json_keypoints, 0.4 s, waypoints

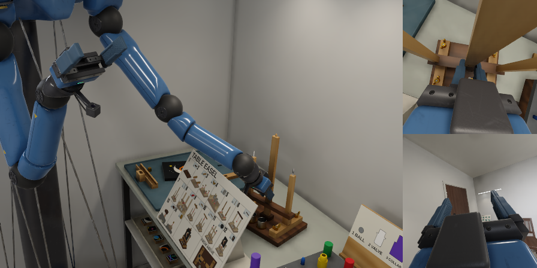R 527 -278 765, 80 -11 59, -14 -99 0, 94. L 651 405 132, 19 63 -75, 96 -29 0, 23. Base. Camera 1115 -876 943, -47 79 -40, 85 52 3
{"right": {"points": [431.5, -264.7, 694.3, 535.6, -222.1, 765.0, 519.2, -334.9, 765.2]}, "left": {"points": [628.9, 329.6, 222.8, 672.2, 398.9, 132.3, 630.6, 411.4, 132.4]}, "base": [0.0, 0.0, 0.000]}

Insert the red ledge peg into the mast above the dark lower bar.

{"right": {"points": [431.7, -264.5, 694.2, 535.8, -221.9, 764.9, 519.5, -334.7, 765.1]}, "left": {"points": [628.7, 328.4, 224.0, 679.3, 395.3, 133.4, 623.4, 412.1, 133.4]}, "base": [-0.1, 0.1, 0.000]}
